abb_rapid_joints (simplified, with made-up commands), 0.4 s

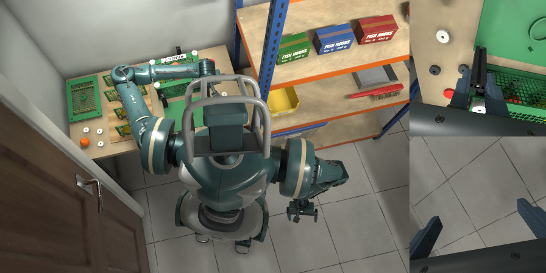R joints 22 34 -124 57 -131 32 -110, 56 -375 435, -29 -25 -92, -7 97 -24, 110. L joints 79 40 -90 115 65 -89 98, 443 150 904, 24 10 -97, -38 92 0, 19. Torso joints 396. Base. Camera -313 -57 2205, 37 12 -92, 19 -98 -5
T_ROB_R: MoveAbsJ [22.2,33.8,-123.6,56.5,-130.8,32.0,-110.0], v10, fine, tool0;
T_ROB_R: g_MoveTo 110.0;
T_ROB_L: MoveAbsJ [79.3,40.1,-90.1,114.6,64.8,-88.9,97.8], v10, fine, tool0;
T_ROB_L: g_MoveTo 19.5;
Set_torso [396.1];
Set_base [0.0,0.0,0.0];

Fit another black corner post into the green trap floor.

T_ROB_R: MoveAbsJ [22.3,34.0,-123.6,56.9,-131.1,32.2,-109.8], v10, fine, tool0;
T_ROB_L: MoveAbsJ [78.0,39.9,-91.5,113.8,63.0,-87.2,97.9], v50, fine, tool0;
T_ROB_L: g_MoveTo 15.1;
Set_torso [395.0];
Set_base [-0.2,0.0,0.0];
